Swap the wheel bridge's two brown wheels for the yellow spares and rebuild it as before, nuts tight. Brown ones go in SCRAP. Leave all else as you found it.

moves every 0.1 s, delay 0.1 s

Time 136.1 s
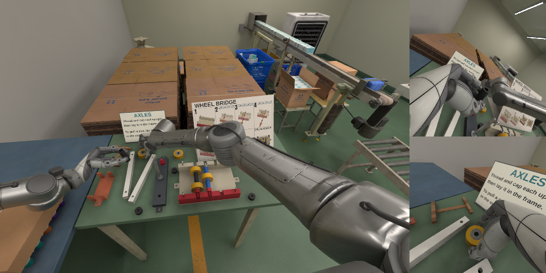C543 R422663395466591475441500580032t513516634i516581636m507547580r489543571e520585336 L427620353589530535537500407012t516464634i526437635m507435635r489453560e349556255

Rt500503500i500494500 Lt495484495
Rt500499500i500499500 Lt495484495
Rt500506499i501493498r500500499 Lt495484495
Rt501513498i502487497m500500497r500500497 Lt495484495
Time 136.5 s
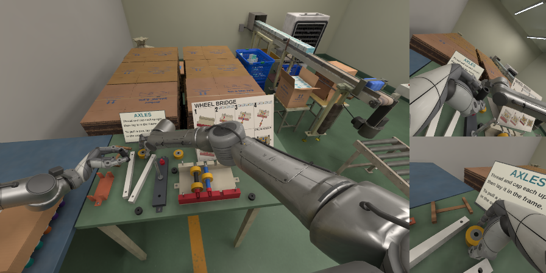C543 R422663395466591475441500580030t513516634i516578636m507547580r489543571e520585336 L427620353589530535537500407012t516464634i526437635m507435635r489453560e349556255

Rt501518497i502483496 Lt495484495
Rt501518497m500500496r500500497 Lt495484494m500508496
R503494497t501518497i502483496m500500497r500500497 Lt495484494
R503488497t501518497m500500497r500500497 Lt495484495
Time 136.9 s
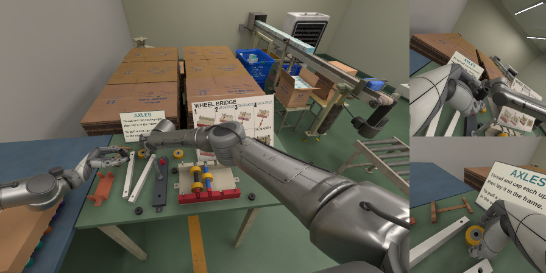C543 R422662395466591475441500580028t513518634i517577635m507547575r489543567e521585336 L427620353589530535537500407012t516464634i526437635m507435635r489453560e349556255

R503478498t501518497m500500497r500500497 Lt495484495
R502468497t501518497m500500497r500501497e510479512 Lt495484495
R502459497t501518497m500500497r500501497e511472514 Lt495483495m499507497
R502452497t501518497m500500497r500501497 Lt495483495
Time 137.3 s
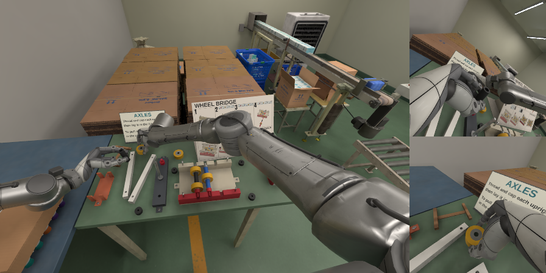C543 R422650395466591475441500581028t513518634i517577635m507547571r489544563e526576342 L427620353589530535537500407012t516464634i526437635m507435635r489453560e349556255

R502448497t501518497m500501497r500501498 Lt495483495
R503448496t501518497 Lt495483495
R509452491500501500500t501518497m500501498r500502499 Lt495483494
R518457484500504500500t501518497m500501499e530472511 Lt495483494
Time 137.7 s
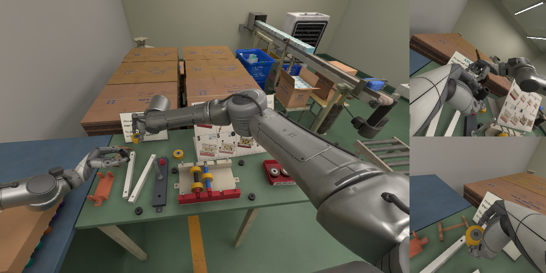C543 R424629394466591476442499581028t513518634i517577635m507548568r489546561e535563347 L427620353589529535537500407012t516464634i526437635m507435635r489453560e349556255

R528468475499506500500t501518497 Lt495483494
R535483468499508500500t502518497 Lt495484495
R538493465499509500500t502518497 Lt495484495
R538499464499509500500t502518497 Lt495484494
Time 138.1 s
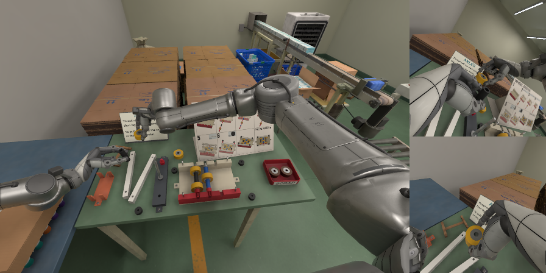C543 R437619382463591481452499588029t513518634i517577635m507549568r489547560e555559350 L427619353589530535537500407012t516464634i526437635m507435635r489453560e349556255

R538501463499509500500t502518497 Lt495483494
R538501463499509500500t502518497e534509497 Lt495483494
R538501464499508500500t502518497 Lt495484495
R537502465499508499500t502518497 Lt495484495
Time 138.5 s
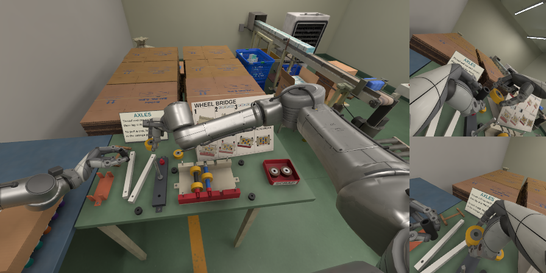C543 R453619367460591486465498594029t513518634i517577635m507549568r489547560e571564349 L427619353589529535537500407012t516464634i526437635m507435635r489453560e349556255

R529505473499507499500t502518497 Lt496484495
R518511483499504499500t502518497 Lt496483494
R508511492t502518497 Lt496483494
R503506497 Lt496483494
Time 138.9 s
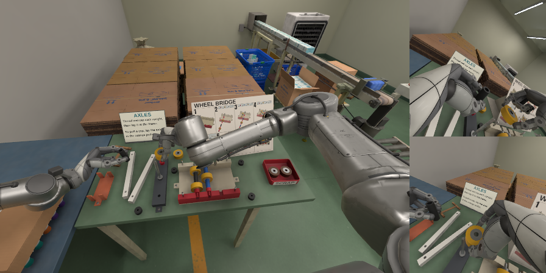C543 R461622359459591489472499596029t513518634i517577635m507549568r489547560e577569347 L427619353589530535537500407012t516464634i526437635m507435635r489453560e349556255

R501501499499500500500 Lt496484494
Lt496484495
Lt496484495
Lt496484495
Lt496483494
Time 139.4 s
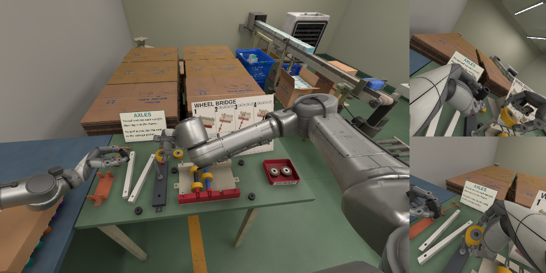C543 R461622359459591488472500596029t513518634i517577635m507549568r489547560e578569347 L427619353589530535537500407012t516464634i526437635m507435635r489453560e349556255

R501501500 Lt496483494
Lt496483494i498507497
R501500500 Lt496484495
Lt496484495
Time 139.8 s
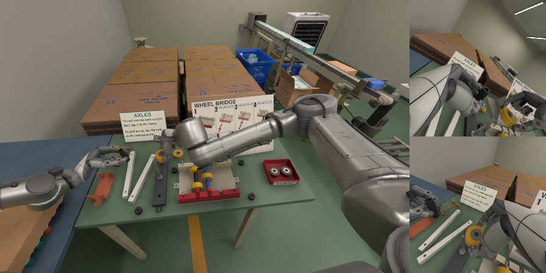C543 R461623359460591488472500596029t513518634i517577635m507549568r489547560e578569347 L427619353589530535537500407012t516464634i526437635m507435635r489453560e349556255

Lt496484495
R500499498 Lt496483495
R493500497 Lt496483494
R486501495e483500503 Lt496483494
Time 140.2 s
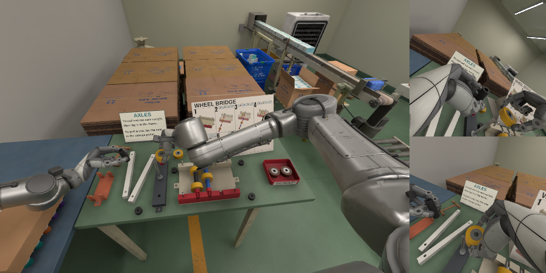C543 R459623359460591488472500596029t513518634i517577635m507549568r489547560e576570347 L427619353589530535537500407012t516464634i526437635m507435635r489453560e349556255

R483502494 Lt496483494
R484502495 Lt496484495
R491503496 Lt496484495
R498505498 Lt496484495
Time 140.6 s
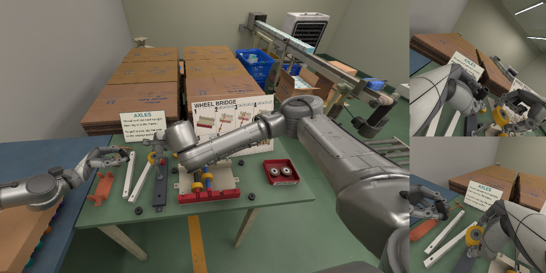C543 R453625357460591488472500596029t513518634i517577635m507549568r489547560e570571348 L427620353589529535537500407012t516464634i526437635m507435635r489453560e349556255

R502507499 Lt496483494
R502507499 Lt496483494
R501505499 Lt496483494
Lt496484494
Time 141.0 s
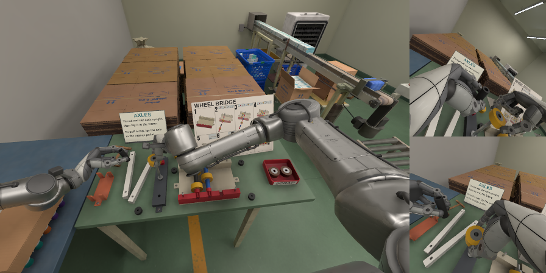C543 R453628357460591488472500596029t513518634i517577635m507549568r489547560e569574347 L427619353589530535537500407012t516464634i526437635m507435635r489453560e349556255

Lt496484495
Lt496484495
R502500499 Lt496483495
R502509499 Lt496483494i499507498
R501520499 Lt496483494
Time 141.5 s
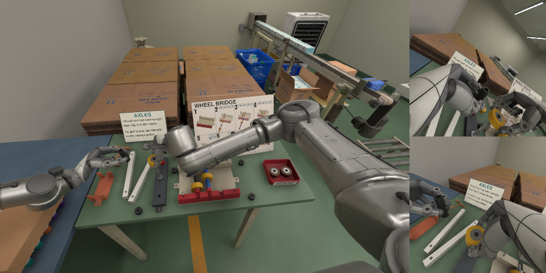C543 R453629357460591488472500596029t513518634i517577635m507549568r489547560e569576347 L427620353589530535537500407012t516464634i526437635m507435635r489453560e349556255

R501526500e498518495 Lt496483494
R501528500e498517495 Lt496484495
R501528499e498519494 Lt496484495
R502529499e498520493 Lt496484495
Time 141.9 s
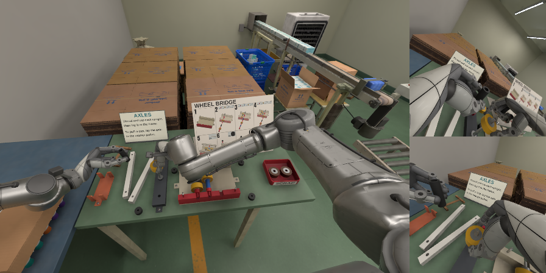C543 R453641357460591488472500596029t513518634i517577635m507549568r489547560e569584345 L427620353589530535537500407012t516464634i526437635m507435635r489453560e349556255

R502528499e498519493 Lt496483495
R501525499 Lt496483494
R501520499 Lt496483494
R502512499 Lt496483494
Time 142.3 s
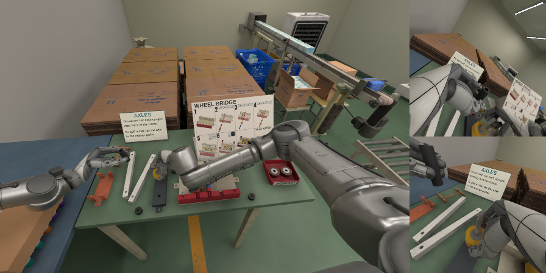C543 R453653357460591488472500596029t513518634i517577635m507549568r489547560e568591342 L427620353589530535537500407012t516464634i526437635m507435635r489453560e349556255

R502505499 Lt496484495
Lt496484495
Lt496484495
Lt496483494
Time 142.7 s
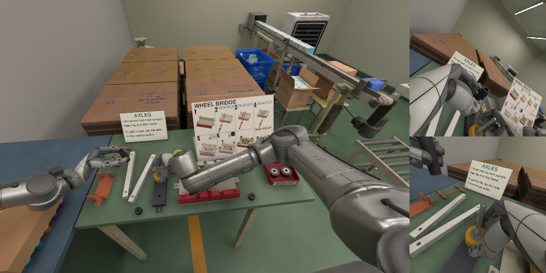C543 R453655357460591488472500596029t513518634i517577635m507549568r489547560e568593341 L427620353589530535537500407012t516464634i526437635m507435635r489453560e349556255

R501500499t503514498i501486497 Lt496483494
Rt501505499i500495499 Lt496483494
R501501499t500499500i500501500 Lt496484495
Lt496484495
Rt500499500 Lt496484494
Ri500501500 Lt496483494
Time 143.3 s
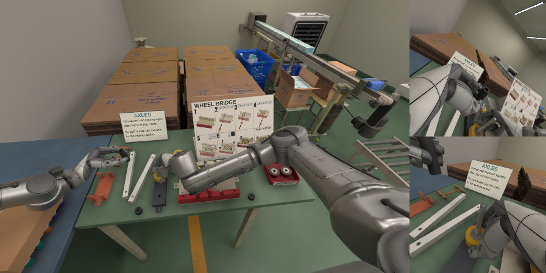C543 R453656357460591488472500596031t513516634i517579635m507549568r489547560e568593341 L427620353589530535537500407012t516464634i526437635m507435635r489453560e349556255

R501498500t499498500i500502500 Lt496483494
R506488501t499494500i500509500m500499503r500499503 Lt496483495
R511475502t499495500m500498507r500498506e510481507 Lt496484495
R517464504t500498500m500498508r500497507e515472509 Lt496483495
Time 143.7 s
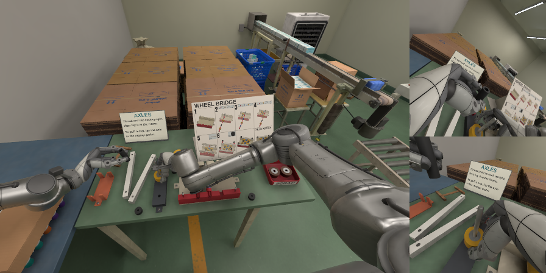C543 R455651358459591488472500596039t512512634i517586635m507547571r489545564e571589342 L427620353589529535537500407012t516464634i526437635m507435635r489453560e349556255

R519459506501499499500t500501500m500500507r500498506e516465510 L503499499t496483494
R518464517502496495500t500502500m500501505r500499504 L512499501499500501500t496483494
R515474529504492491500m500501504r500500503 L523498502499500502500t496483494
R511485539506488487500m500500502 L533499504498500504500t496483494
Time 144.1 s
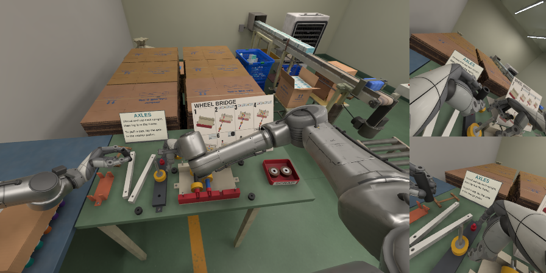C543 R462636366467594489466499594039t512513634i517588635m507547579r489543570e576573347 L432620354589531535537500407012t516464634i526437635m507435635r489453560e350555260

R508495544507487485500 L540499505498500505500t496483494
R506501546508487485500e477465508 L542498504497500506500t496483494
R506506544508486485500 L539499503497500505500t496484494
R505517535507489487500 L527502501498501504500t496484494
